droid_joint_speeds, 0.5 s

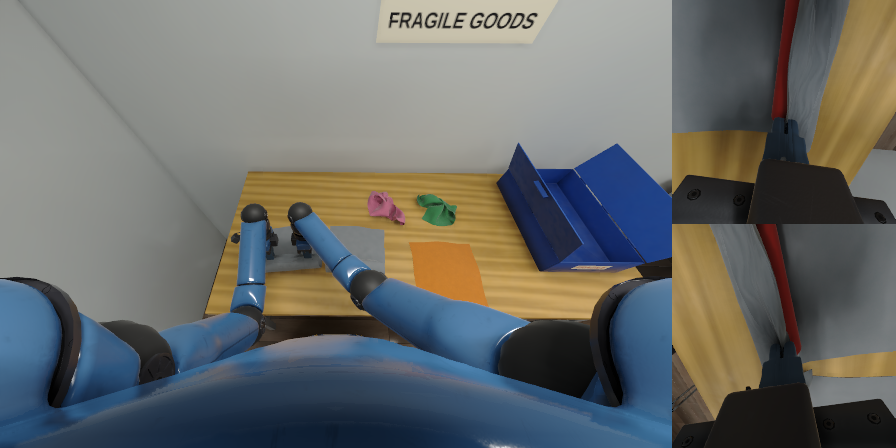R joints -38 30 59 5 -98 -53, 461 109 66, -17 -1 -98, 98 3 -17, 2. L joints 5 10 90 -1 -110 -94, 455 253 67, -18 -1 -98, -98 -3 18, 2. Torso joints 755. Base. Head 0 58. Camera 99 0 866, 53 0 -85, 0 -100 0

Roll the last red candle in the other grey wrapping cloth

[0.05, 0.15, -0.32, 0.05, 0.10, -0.07, 1.00, -0.01, 0.12, -0.21, 0.00, 0.00, 0.01, 1.00, -0.001, 0.000, 0.000, 0.000, 0.00, 0.00]
